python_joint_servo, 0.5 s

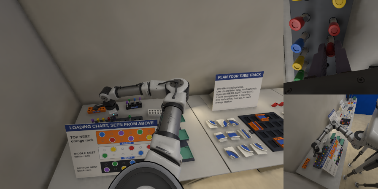R joints 23 99 -103 112 94 -74 142, 634 238 878, -1 1 -100, 83 56 0, 15. Torso joints 667. Base. Camera 253 8 1465, 74 7 -67, 9 -100 0
arm.servo_j([0.407, 1.728, -1.803, 1.946, 1.648, -1.286, 2.486])
arm.gripper.move(0.015)
torso.move(0.667)
base.move(0.000, 0.000, 0.000)

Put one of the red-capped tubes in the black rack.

arm.servo_j([0.445, 1.820, -1.694, 1.943, 1.774, -1.355, 2.441])
arm.gripper.move(0.011)
